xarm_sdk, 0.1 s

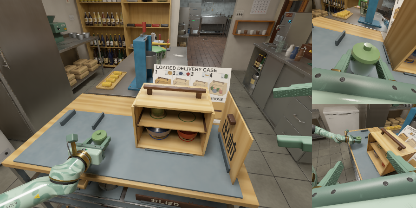R 419 -184 1203, 35 85 -40, 93 -27 25, 110. L 567 304 911, 97 0 -24, 0 -100 0, 57. Base. Head 9 33. Camera 163 14 1371, 83 12 -55, 15 -99 0
right.set_servo_cartesian([419.5, -184.4, 1202.5, 147.7, -61.9, 102.9])
right.set_gripper_position(850)
left.set_servo_cartesian([566.5, 303.7, 911.2, -179.4, -76.0, -0.8])
left.set_gripper_position(438)
base.move(0.0, 0.0, 0.0)
head.move(8.6, 33.2)

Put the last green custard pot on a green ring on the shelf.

right.set_servo_cartesian([419.4, -184.6, 1202.6, 147.6, -62.0, 103.0])
left.set_servo_cartesian([555.4, 252.5, 924.7, -179.7, -76.1, -0.7])
left.set_gripper_position(360)
head.move(8.5, 33.3)
